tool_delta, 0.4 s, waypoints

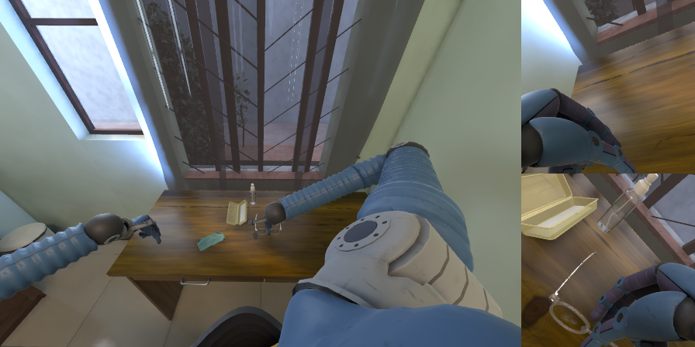R 43 730 536, 0 100 -5, -1 5 100, 21, tips 15 24 145, 23 59 142, 7 60 142, -9 31 71. L -416 626 418, 25 97 6, 40 -5 -92, 5, tips 17 -27 144, 15 -60 142, 6 -34 81, -9 -32 71. Camera 767, 0 59 81, 100 0 0

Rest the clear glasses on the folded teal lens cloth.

R500500500500500500491t500504500i500495500m500495500r500500499 L500500500501500499498t499504498i500500500m500500501r500500499
